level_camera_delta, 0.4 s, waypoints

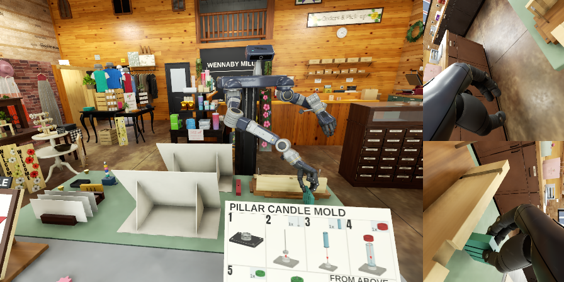R 438 513 813, -11 83 -55, 99 6 -11, 10, tips 15 32 125, 24 58 125, 6 56 125, -11 43 56, -22 42 51. L 707 347 1172, 34 94 0, -1 0 100, 24, tips 15 -27 124, 24 -66 125, 6 -66 125, -10 -40 66, -21 -39 60. Base. Camera 1446, -1 30 95, 100 3 0

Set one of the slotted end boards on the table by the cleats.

R500507500497500501490t500508498i500498499m500494497r500500500l501500500 L500500500500500500501t500500500i500500501m500500500r500499500l500500499 B500500500
